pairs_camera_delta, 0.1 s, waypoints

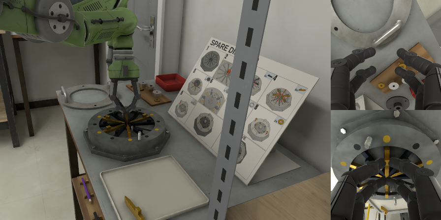R -123 -3 892, 1 98 18, 98 -5 21, 2, tips 18 -6 146, 18 11 146, -18 4 145, -18 -5 145. L -176 -157 1106, -6 89 44, 23 -42 88, 34, tips 18 25 147, 18 -25 147, -18 -25 147, -18 25 147. Base. Camera 472, 6 -89 -44

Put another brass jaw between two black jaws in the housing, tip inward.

R: position x=-1 y=+5 z=+6 rotation rx=+0.0 ry=-0.1 rz=+0.1 grip=-2 thumb thumb_x=+0 thumb_y=+21 thumb_z=-12 index index_x=+0 index_y=-33 index_z=-20 middle middle_x=+0 middle_y=-27 middle_z=-18 ring ring_x=+0 ring_y=+28 ring_z=-18 | L: position x=+0 y=+0 z=+0 rotation rx=+0.1 ry=-0.4 rz=-0.1 grip=-1 thumb thumb_x=+0 thumb_y=+0 thumb_z=+0 index index_x=+0 index_y=+0 index_z=+0 middle middle_x=+0 middle_y=+0 middle_z=+0 ring ring_x=+0 ring_y=+0 ring_z=+0 | base forward=+0 left=+0 turn_left=+0.0
